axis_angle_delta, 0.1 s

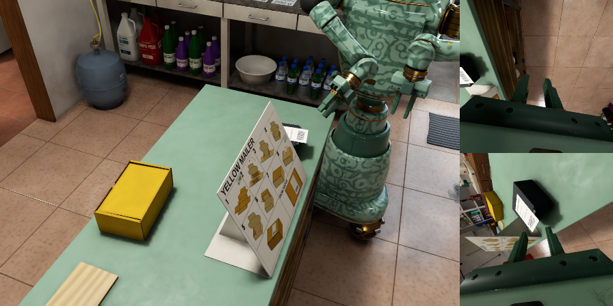R 536 -29 135, 70 -31 -64, -59 25 -76, 36. L 489 205 199, 18 0 -98, 0 100 0, 30. Base. Camera 1702 370 950, -63 -43 -65, -57 82 1

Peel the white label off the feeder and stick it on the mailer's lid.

right position: 0.0 -0.1 0.0; rotation: 1.00 0.04 0.04 0.1
left position: 0.0 -0.1 0.0; rotation: 1.00 -0.01 0.02 0.1
base: 0.3 1.3 -0.5
